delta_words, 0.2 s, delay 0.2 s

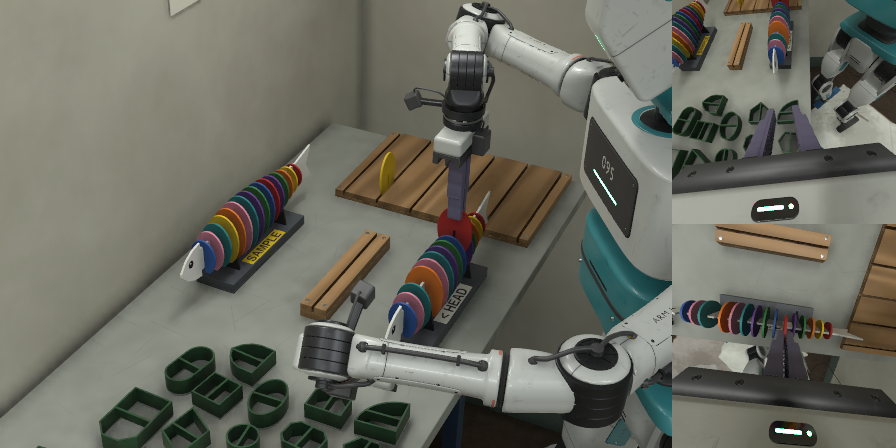R 205 982 1562, 0 100 0, 46 0 89, 3. L 45 994 1156, 21 71 67, 95 0 -30, 30. Base. Camera 2007, 0 54 84, 100 0 0

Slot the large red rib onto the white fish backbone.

R down 28 tipaway 0 close 3 L right 0
